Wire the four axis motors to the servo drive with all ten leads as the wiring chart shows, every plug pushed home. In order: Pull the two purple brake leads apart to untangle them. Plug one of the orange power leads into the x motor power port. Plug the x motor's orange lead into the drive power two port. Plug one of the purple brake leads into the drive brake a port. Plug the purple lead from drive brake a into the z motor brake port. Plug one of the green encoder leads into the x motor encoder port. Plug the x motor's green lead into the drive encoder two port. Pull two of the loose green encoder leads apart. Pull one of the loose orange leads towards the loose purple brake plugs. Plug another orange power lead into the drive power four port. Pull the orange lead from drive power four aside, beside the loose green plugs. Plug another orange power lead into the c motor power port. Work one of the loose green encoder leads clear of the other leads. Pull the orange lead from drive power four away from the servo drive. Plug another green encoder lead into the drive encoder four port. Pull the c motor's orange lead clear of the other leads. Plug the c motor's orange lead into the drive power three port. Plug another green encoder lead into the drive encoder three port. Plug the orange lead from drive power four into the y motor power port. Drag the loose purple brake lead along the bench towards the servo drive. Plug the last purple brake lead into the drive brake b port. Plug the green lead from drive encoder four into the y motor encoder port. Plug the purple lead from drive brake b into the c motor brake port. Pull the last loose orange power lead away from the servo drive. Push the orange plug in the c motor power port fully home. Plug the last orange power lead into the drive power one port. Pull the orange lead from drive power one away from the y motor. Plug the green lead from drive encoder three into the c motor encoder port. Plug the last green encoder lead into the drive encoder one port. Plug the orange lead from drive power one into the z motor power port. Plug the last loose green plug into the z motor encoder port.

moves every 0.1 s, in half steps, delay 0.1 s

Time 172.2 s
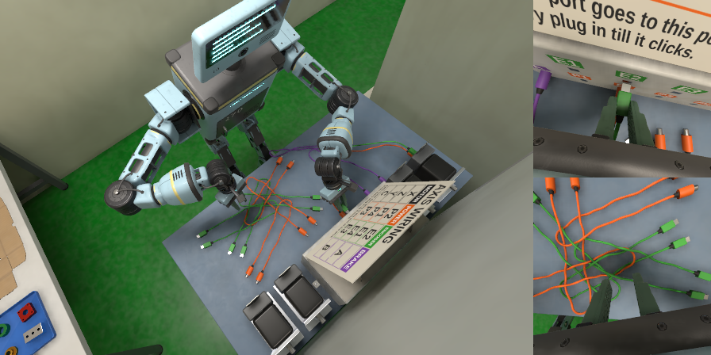C564 R458764350521597486444500417032e371712338 L556775347534586461423501436016e559732443

L506500491
L508500492
L509500490
L509500488
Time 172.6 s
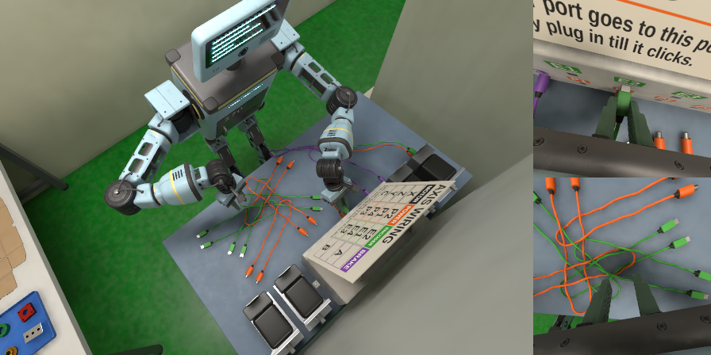C564 R458764350521597486444500417032e371712338 L557775346534586461424501436016e558732442

L509500488497500497500
L512500486
L514500483
L514500483
